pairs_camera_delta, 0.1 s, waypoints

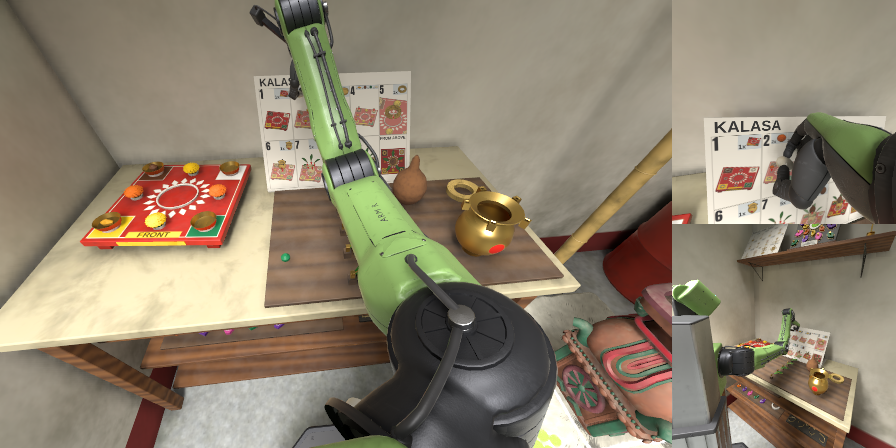R -92 -317 655, -32 55 77, 42 -65 64, 5, tips 17 33 106, 18 61 108, 6 44 67, -10 41 60. Base. Head -50 45. Camera 1233, 0 -71 -71

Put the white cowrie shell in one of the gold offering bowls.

position x=-141 y=+63 z=+4 rotation rx=-0.5 ry=-11.9 rz=-12.1 grip=-3 thumb thumb_x=+0 thumb_y=+1 thumb_z=-1 index index_x=+0 index_y=-4 index_z=-1 middle middle_x=+0 middle_y=+0 middle_z=-1 ring ring_x=+0 ring_y=+0 ring_z=+0 | head pan=+0.3 tilt=+0.1
